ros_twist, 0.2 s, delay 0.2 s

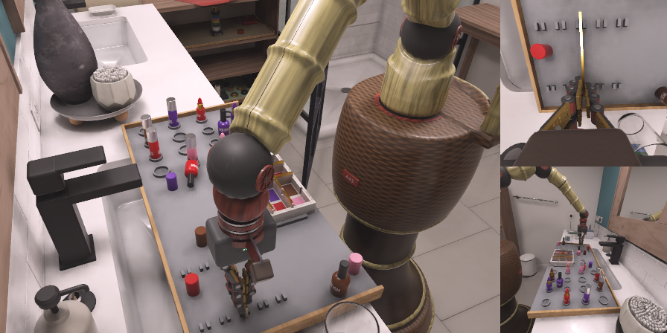R 683 242 57, 0 0 -100, -99 15 0, 3. Base. Camera 874 585 648, -40 -67 -63, -86 52 0

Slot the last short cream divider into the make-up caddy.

twist: {linear: {x: -0.062, y: -0.047, z: 0.181}, angular: {x: 0.00, y: 0.00, z: 0.22}}
gripper: {position: 0.000}
cmd_vel: {linear: {x: 0.000, y: 0.000}, angular: {z: 0.00}}
